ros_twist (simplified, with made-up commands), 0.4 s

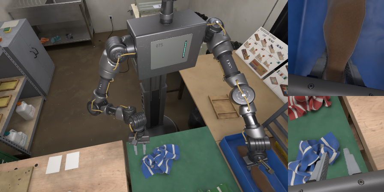R 428 -271 990, 47 -11 -88, -24 -97 0, 34. L 675 347 867, 23 26 -94, -11 -95 -29, 39. Base. Camera 737 -310 1864, -61 16 -77, 29 95 -4

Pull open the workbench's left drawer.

right_twist: {linear: {x: 0.000, y: 0.000, z: 0.000}, angular: {x: 0.00, y: 0.00, z: 0.00}}
right_gripper: {position: 0.034}
left_twist: {linear: {x: 0.001, y: 0.002, z: 0.005}, angular: {x: -0.06, y: 0.00, z: 0.00}}
left_gripper: {position: 0.057}
cmd_vel: {linear: {x: 0.000, y: 0.000}, angular: {z: 0.000}}
